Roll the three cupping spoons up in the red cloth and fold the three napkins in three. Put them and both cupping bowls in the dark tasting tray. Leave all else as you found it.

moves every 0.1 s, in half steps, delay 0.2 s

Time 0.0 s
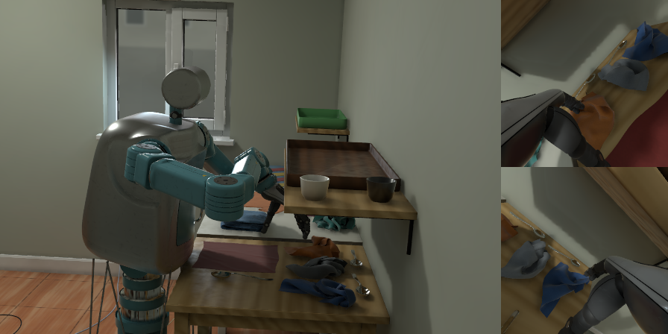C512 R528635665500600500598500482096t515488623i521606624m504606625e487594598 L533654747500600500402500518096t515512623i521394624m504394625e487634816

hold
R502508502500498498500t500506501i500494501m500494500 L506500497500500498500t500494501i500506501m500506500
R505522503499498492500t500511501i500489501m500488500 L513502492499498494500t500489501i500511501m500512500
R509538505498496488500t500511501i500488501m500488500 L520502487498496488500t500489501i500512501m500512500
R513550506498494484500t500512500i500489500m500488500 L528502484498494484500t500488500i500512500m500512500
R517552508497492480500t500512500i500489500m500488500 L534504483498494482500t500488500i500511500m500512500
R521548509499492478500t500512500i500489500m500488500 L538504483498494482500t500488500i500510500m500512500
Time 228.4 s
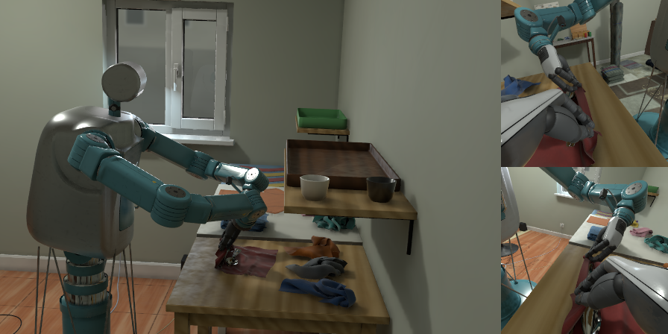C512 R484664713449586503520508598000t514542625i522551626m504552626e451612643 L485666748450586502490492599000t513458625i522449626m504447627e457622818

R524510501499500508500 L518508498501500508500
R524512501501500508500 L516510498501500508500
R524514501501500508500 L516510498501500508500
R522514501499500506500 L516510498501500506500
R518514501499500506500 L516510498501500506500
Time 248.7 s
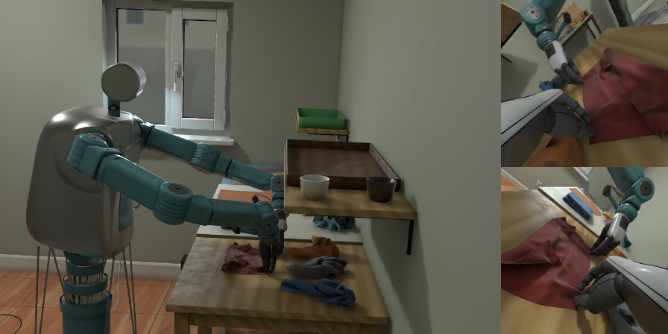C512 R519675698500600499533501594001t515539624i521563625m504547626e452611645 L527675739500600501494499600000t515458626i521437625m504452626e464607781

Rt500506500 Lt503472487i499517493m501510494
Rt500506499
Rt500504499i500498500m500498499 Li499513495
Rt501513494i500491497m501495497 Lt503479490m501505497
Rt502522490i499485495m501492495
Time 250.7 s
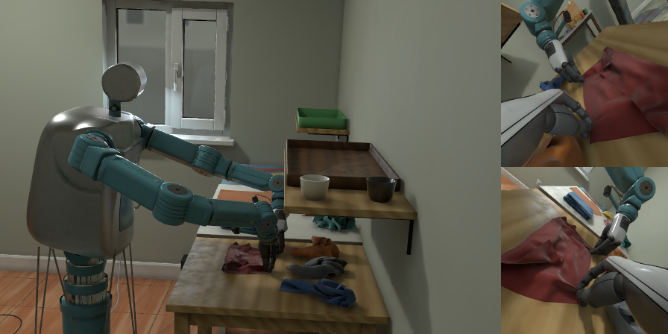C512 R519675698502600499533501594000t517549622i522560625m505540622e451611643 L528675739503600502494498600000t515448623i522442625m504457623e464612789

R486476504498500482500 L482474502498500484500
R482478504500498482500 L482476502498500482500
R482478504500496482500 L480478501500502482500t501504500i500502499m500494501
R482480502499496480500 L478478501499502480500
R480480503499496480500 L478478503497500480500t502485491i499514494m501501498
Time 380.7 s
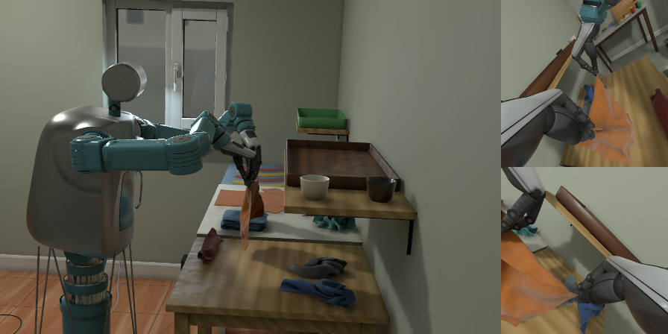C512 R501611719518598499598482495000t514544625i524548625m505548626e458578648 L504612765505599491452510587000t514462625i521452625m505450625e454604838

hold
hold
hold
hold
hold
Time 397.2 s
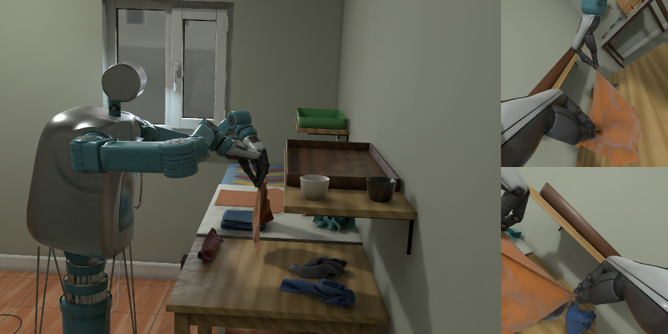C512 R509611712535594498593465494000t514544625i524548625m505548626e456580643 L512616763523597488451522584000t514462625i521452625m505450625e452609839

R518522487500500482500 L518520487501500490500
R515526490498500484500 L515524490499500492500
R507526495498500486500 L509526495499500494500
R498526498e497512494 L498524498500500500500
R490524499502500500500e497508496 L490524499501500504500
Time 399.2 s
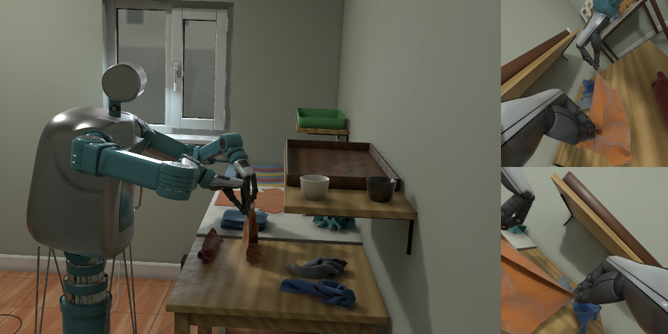C512 R499633710544590498590456495000t514544625i524547625m505548626e454594639 L502637761515598488449518584000t514462625i521452625m505450625e444619842

R478520501 L478520501501500504500
R478520501501500504500 L478520501501500504500
R478518501 L478520501501500504500
R478516501499500504500 L478518503499500504500
R480516501 L480516501
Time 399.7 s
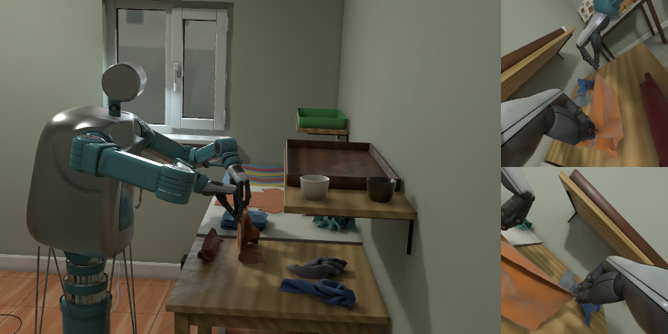C512 R493637711542591498591458495000t514544625i524547625m505548626e454597640 L497642762512599488449516584000t514462625i521452625m505450625e441621844

R480516501501500504500 L482514500500500502500
R482516502 L482516500
R484514502 L484514502501500504500
R486512502500500502500 L486512502
R488510500 L488510502
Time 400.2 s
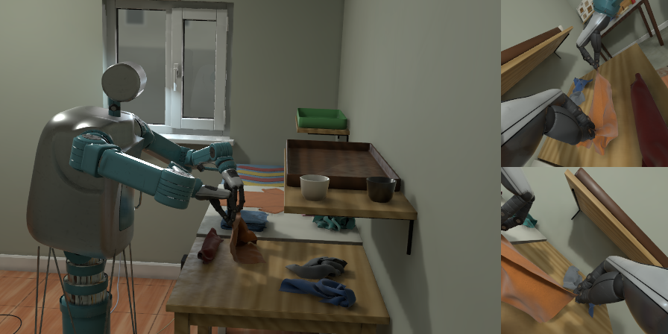C512 R487642711539592498592461495000t514544625i524548625m505548626e453600641 L491647762509599488448515584000t514462625i521452625m505450625e437623846

R490508499500500502500e503498504 L490508499
R492506501 L492506501500500502500
R494504501 L494504501
L496502501
hold
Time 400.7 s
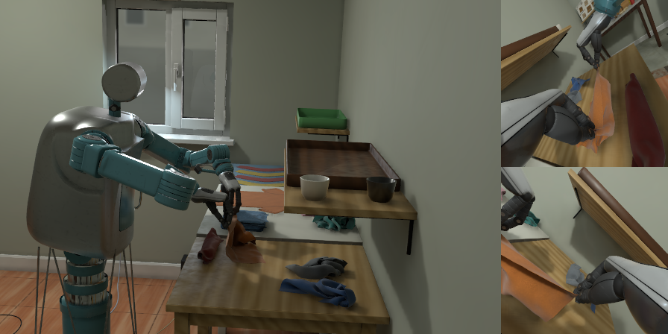C512 R485644711538593498592462495000t514544625i524548625m505548626e454601641 L488649762507599488448514584000t514462625i521452625m505450625e435623847

R500500500
hold
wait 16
R502492500500500502500 L502492500
R506482499 L506482499
R510474499500500502500 L510472499500500498500
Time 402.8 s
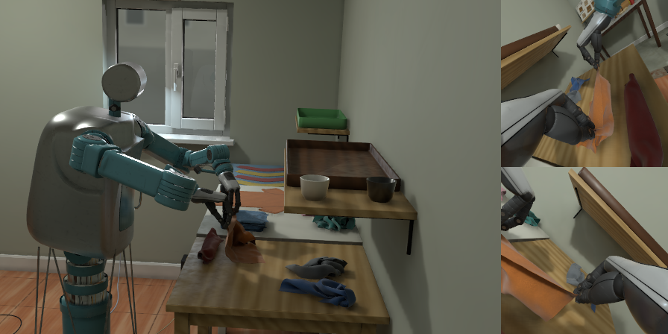C512 R484644711538593498593462495000t514544625i524548625m505548626e454601641 L488649762507599488448514584000t514462625i521452625m505450625e435623847

R512468500498500502500 L512468500
R514462500499500504500 L512464500
R514458500 L514460500500500498500
R516456498501500504500 L516458500
R518456498e501468496 L516456498500500498500
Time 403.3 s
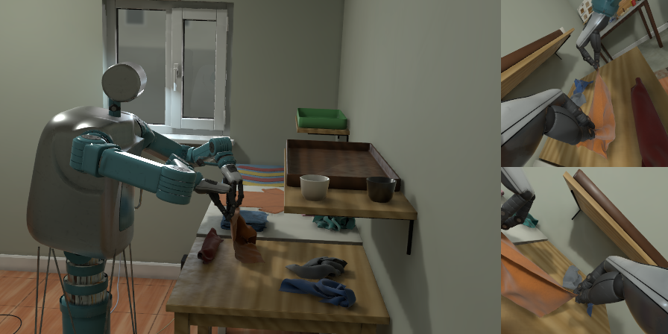C512 R487636711535594498593465495000t514544625i524548625m505548626e454597641 L490641762508599488448514584000t514462625i521452625m505450625e438621846

R518458500501500504500e501466496 L518456498e521476493
R518462500501500504500 L518460500500500498500
R520464497 L518466500
R520468495500500502500 L518470498499500496500
R519472491 L519472491
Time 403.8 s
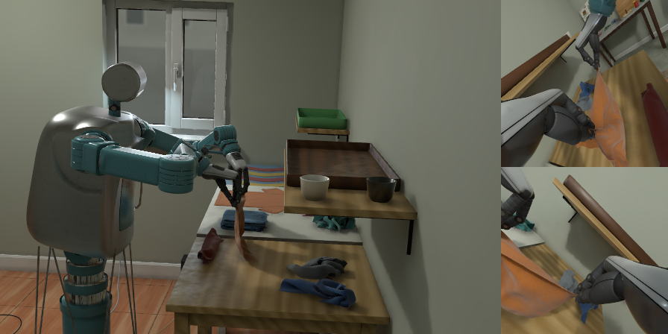C512 R492626711532595498595468495000t514544625i524548625m505548626e454590640 L495630762510599488448516584000t514462625i521452625m505450625e444616844

R516472486500500498500 L518472485499500496500
R517472475 L517474475501500494500
R518474467499500496500 L516474468
R517476461 L515474462499500496500
R516478455501500496500 L516476457499500496500
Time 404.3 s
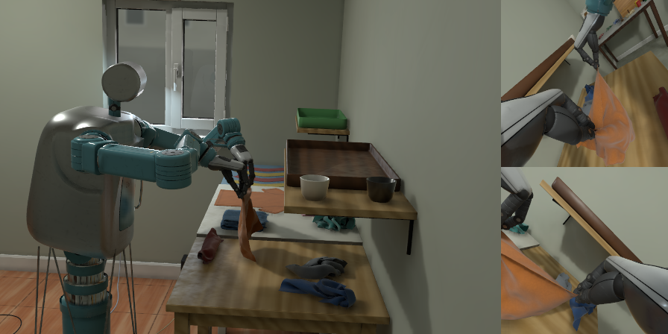C512 R496618707532595498594468495000t514544625i524548625m505548626e453586637 L500623758514598488449517584000t514462625i521452625m505450625e449613840

R515478451e468488460 L515478451499500494500
R515480447499502496500e466486458 L515480449499500494500
R515482447 L515484447499500494500
R515486447499500496500 L515486447
R515490447 L513490450499500496500
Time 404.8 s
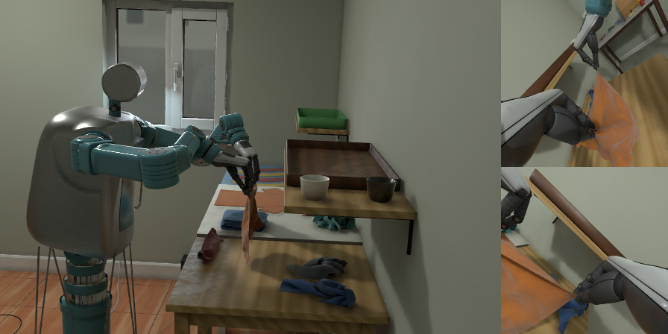C512 R500613696535594498593465494000t514544625i524548625m505548626e445583626 L504617747517598488450520584000t514462625i521452625m505450625e457611830

R513494450499500496500 L513494452499500494500
R512496454499500496500 L512498454499500494500
R512500456499498494500 L512500456499500494500
R512502454499498494500 L512500454499500494500
R512502454499498492500 L512500454499500494500
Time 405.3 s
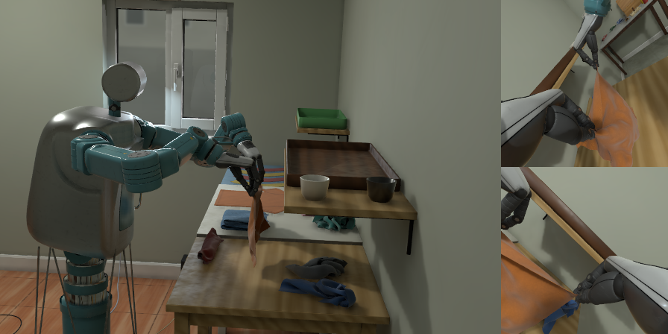C512 R504610683538593498592462495000t514544625i524548625m505548626e435584617 L507615734521597487451522584000t514462625i521452625m505450625e462609819

R512500454499498492500 L512500454499500494500
R512502452497498492500 L512502454499500494500
R510504452497498492500 L512502452499500494500
R510504452499496492500 L510502452499500492500
R510504452499496494500 L508502453499500492500
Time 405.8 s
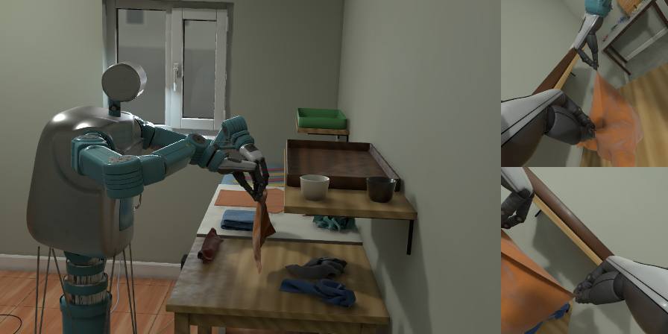C512 R508611669544590497590456497000t514544625i524547625m505548626e425586610 L511615720526596487452525584000t514462625i521452625m505450625e465608808

R509502450499498494500e461496483 L508504453499500494500
R508502453499498492500 L508504454501500494500
R506504455499498492500 L506504457501500494500
R502506459499498494500 L504504459499500494500
R501504462497498494500 L503504461499500494500
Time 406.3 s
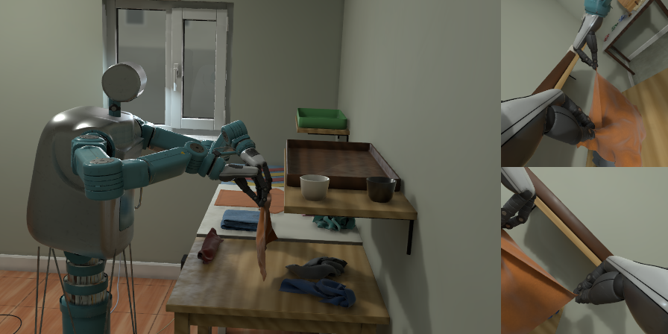C512 R510611657550587497587450500000t514544625i524547625m505548626e415587605 L513616708532594487453527584000t514462625i521452625m505450625e466607798

R501506465497496496500 L501506465
R502510469498496498500 L500510470
R500514474498496498500 L500514474
R501514476496494501500 L501516478
R499514480 L499514480
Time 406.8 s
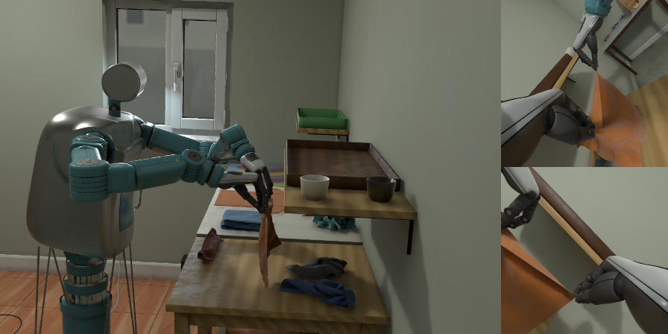C512 R511613648553585497585447504000t514544625i524547625m505548626e407587603 L514618699534593487454529584000t514462625i521452625m505450625e466607790

R500514484498496500500 L500512484
R500512486 L500510486
R500508488498498500500 L501510490
R499504494 L499506494
R500502498
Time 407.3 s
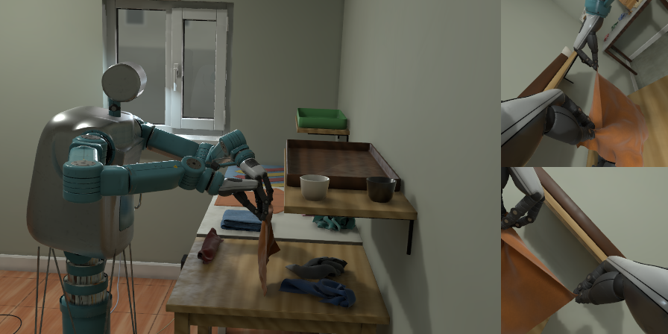C512 R511617643553585497585447508000t514544625i524547625m505548626e404588602 L514621694534593487454529584000t514462625i521452625m505450625e465608785

hold
hold
hold
hold
hold
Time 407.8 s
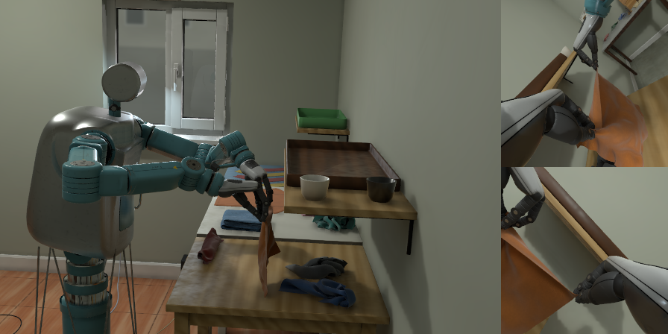C512 R511617643553585497585448509000t514544625i524547625m505548626e403588602 L514622693534593487454529584000t514462625i521452625m505450625e465608785

R496504501500498500500 L496506501500500502500
R490510501 L492510501
R486516500498496502500 L486514502499500504500
R484518500496496503500 L484518502499500506500
R480520501496494503500 L482522502501500508500
R478524501496494503500 L480524501501500508500e499506506
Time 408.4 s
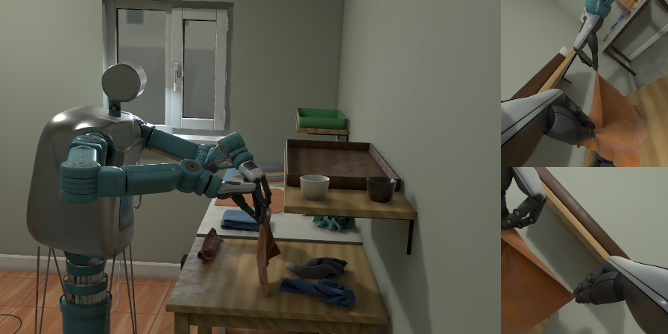C512 R509619643552585497585448510000t514544625i524547625m505548626e402588602 L512624694533593487454528584000t514462625i521452625m505450625e465610785

R476526499496492503500 L478526501501500508500
R476528501496492503500 L476526501501500508500
R474528502496494503500 L474528502501500508500
R474528502496494503500 L474528502501500506500
R474528502 L474528502501500506500
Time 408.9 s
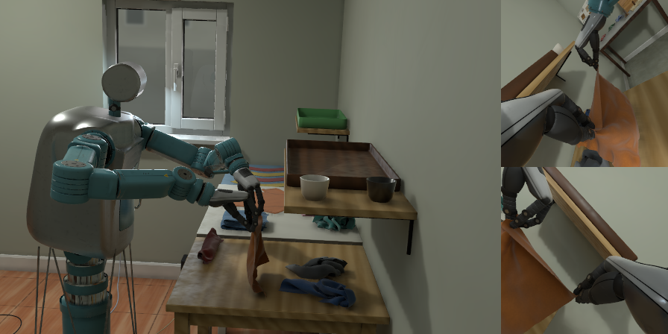C512 R503625643551586497585450517000t514544625i524547625m505548626e397588601 L506630694526596487452524584000t514462625i521452625m505450625e464613787

R474528502498496500500 L476528501501500506500
R474530502498496500500 L476530501499500506500
R474530500498496500500 L476530501499500506500
R474530502498494500500 L474528502
R474528502498494500500 L474528502501500504500
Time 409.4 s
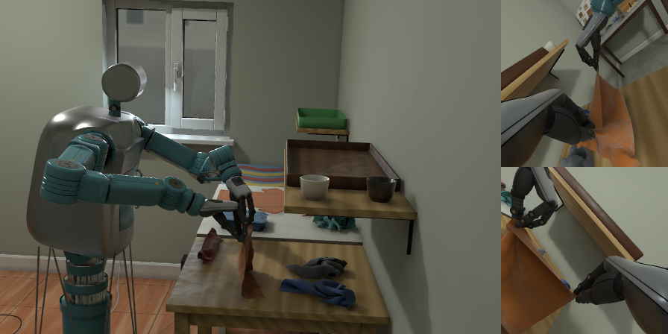C512 R496633643550586497585452522000t514544625i524547625m505548626e392588600 L500638694521597487451522584000t514462625i521452625m505450625e462618788

R472528502498496500500 L474528502501500506500
R474528502496496501500 L474528502501500506500
R474530502 L474528504501500506500
R474528502498496500500 L474528504
R472528502498496500500 L474528502501500504500
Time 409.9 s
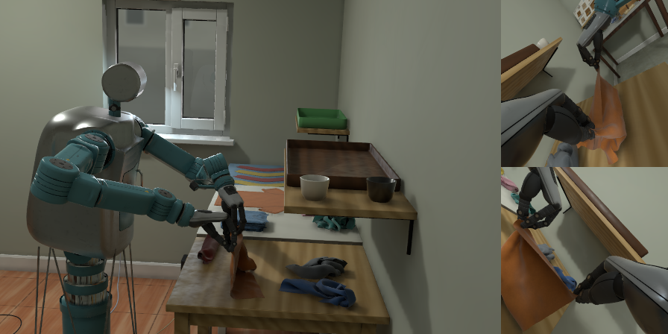C512 R490640644550586497584452526000t514544625i523547625m505548626e387587600 L493644695517598487450520584000t514462625i521452625m505450625e459623790

R472528500498496498500 L474528502501500504500
R472528500498496498500 L474528502501500504500
R472528502498496498500 L474528502501500504500
R472528502497496496500 L472528502501500504500
R472528500 L472528502501500504500
